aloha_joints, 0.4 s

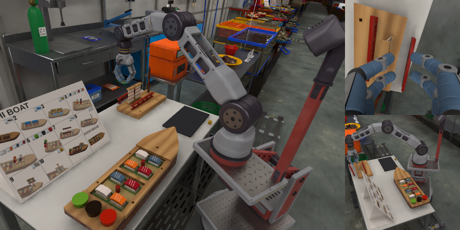R joints 73 49 63 0 69 -29, 484 -675 986, -1 2 -100, 71 -70 -2, 25, tips 18 -20 147, 18 21 147, -18 21 146, -18 -21 146. Torso joints 413. Base. Camera 915 474 1507, -48 -71 -52, -85 51 10
[1.277, 0.853, 1.102, -0.004, 1.204, -0.498, 0.20, 0.018, -0.020, 0.147, 0.018, 0.021, 0.147, -0.018, 0.021, 0.146, -0.018, -0.021, 0.146, 0.413, 0.000, 0.000, 0.000]

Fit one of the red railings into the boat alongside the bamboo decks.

[1.353, 1.046, 0.826, -0.003, 1.275, -0.400, 0.21, 0.018, -0.021, 0.147, 0.018, 0.021, 0.147, -0.018, 0.021, 0.147, -0.018, -0.021, 0.147, 0.413, 0.000, 0.000, 0.000]
